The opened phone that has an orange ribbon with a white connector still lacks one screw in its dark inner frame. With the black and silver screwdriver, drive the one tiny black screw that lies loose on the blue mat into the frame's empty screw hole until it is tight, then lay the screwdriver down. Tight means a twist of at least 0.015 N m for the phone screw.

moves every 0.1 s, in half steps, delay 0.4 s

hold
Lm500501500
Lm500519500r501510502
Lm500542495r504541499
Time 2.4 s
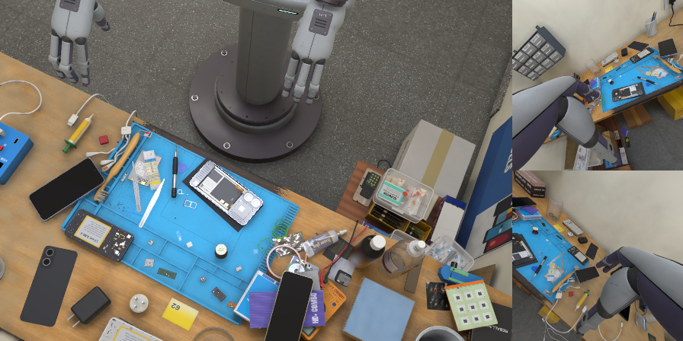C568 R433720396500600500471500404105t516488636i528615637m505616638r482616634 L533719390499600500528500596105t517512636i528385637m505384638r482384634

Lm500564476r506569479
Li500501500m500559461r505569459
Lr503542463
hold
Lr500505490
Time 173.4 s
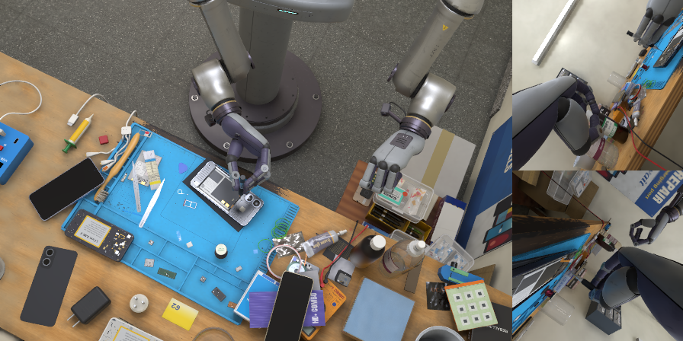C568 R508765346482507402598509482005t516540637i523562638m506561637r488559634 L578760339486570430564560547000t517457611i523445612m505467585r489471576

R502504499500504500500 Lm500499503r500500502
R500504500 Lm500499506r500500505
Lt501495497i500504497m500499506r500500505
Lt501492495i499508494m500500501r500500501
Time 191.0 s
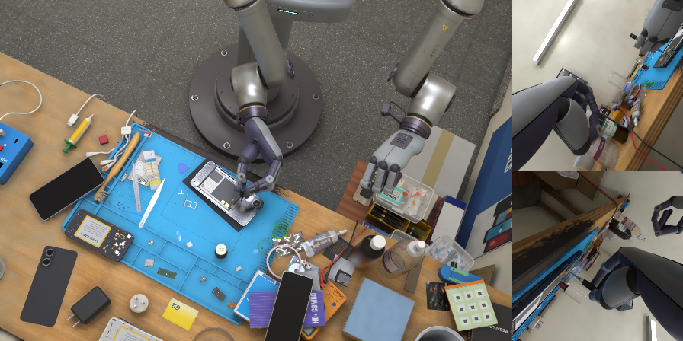C568 R509769345450508414586509450005t516539637i523561638m506561637r488558634 L578760339486570430564560547000t516456611i523446611m505468583r489471574

Lt501493496i499506495m500499504r500500504
R499514503 Lt502491495i500508494m500500499r500500499
R499514503503502501500 Lt501494497i499506497m500501495r500500496
R499514503503504501500 Lt501498500i500501500m500501495r500500495
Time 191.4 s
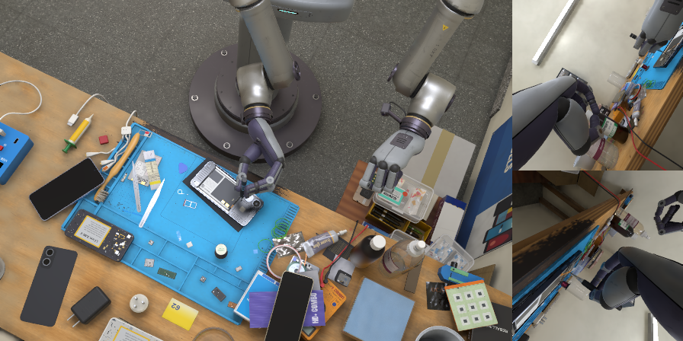C568 R509769345446508416584508447005t516539637i523561638m505561637r488558634 L578760339486570430564560547000t516458612i524444613m505468582r489472572

R499514503502508499500 Lt500502501i500498502m500501495r500501496
R501514502502512499500 Lm500499500r500499500
R503514501502516499500 Lm500499504r500499504
R501514502504518498500 Lt501500500i500500499m500499507r500499506
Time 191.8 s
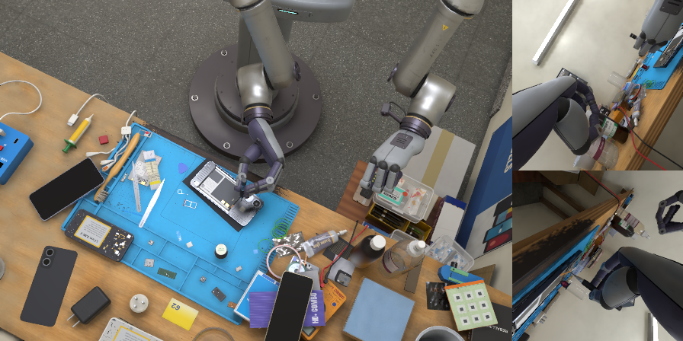C568 R509769345446508416584509446005t516539637i523561638m506561637r488558634 L578760339486570430564560547000t516456611i523446611m505468583r489472573

R503514501504516500500 Lt501495498i500504497m500500506r500500505
R503514501503512501500 Lt502492495i500507494m500500501r500500501
Lt501493496i499506496m500501496r500500496
R499514503504504498500 Lt501498499i500502499m500501495
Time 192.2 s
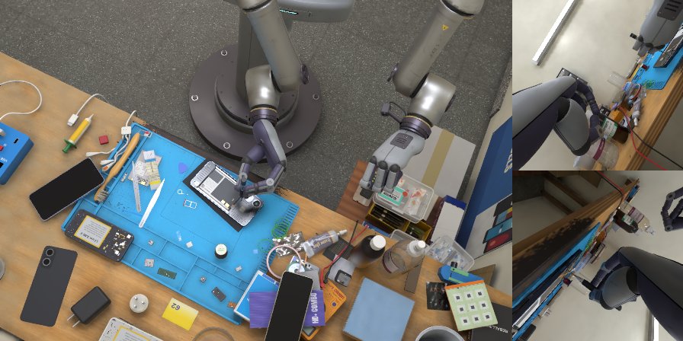C568 R509769345438507422578508438005t516539637i523561638m506561637r488558634 L578760339486570430564560547000t516458612i523444613m506467582r489471573

Lt500502501i500498502m500501495r500501496
Rt507534484r500496498 Lt500503501m500500498r500500499
Li500498501m500499503r500500502
Lt500499499i500500499m500499506r500500505
